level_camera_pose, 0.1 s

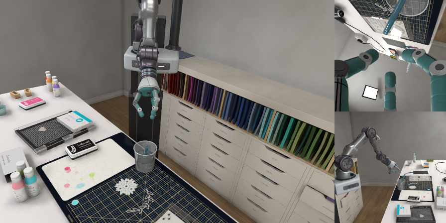R -31 387 672, 8 66 -75, 99 0 11, 33, tips 0 -23 123, 20 12 123, -20 12 123. Camera 597, 4 49 87, 100 -8 0
R492597418508566425599500511033t500500500i500500500m500500500

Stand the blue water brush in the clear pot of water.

R492596419508566426599500511033t500501500m500501500
